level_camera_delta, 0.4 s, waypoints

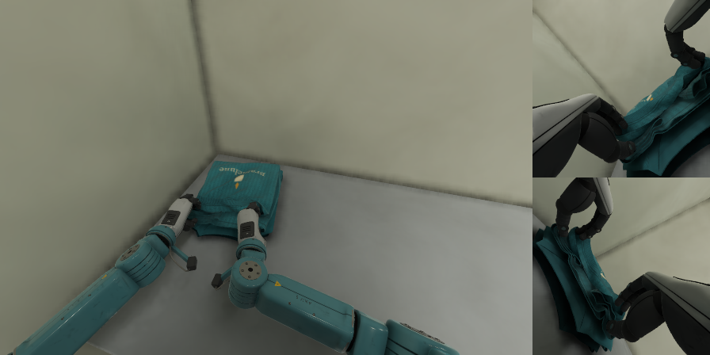R -30 484 413, 20 71 67, -20 -64 74, 28, tips 15 25 124, 21 68 125, 4 68 125. L -209 483 446, 8 74 66, -9 67 -74, 24, tips 15 -27 124, 21 -67 125, 4 -67 125. Base. Head 0 38. Camera 560, 0 62 79, 100 0 0

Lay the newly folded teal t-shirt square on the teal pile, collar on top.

R500497500499500502503t500498500i500502500m500502500 L500498500499499501506t500504500i500497500m500496500
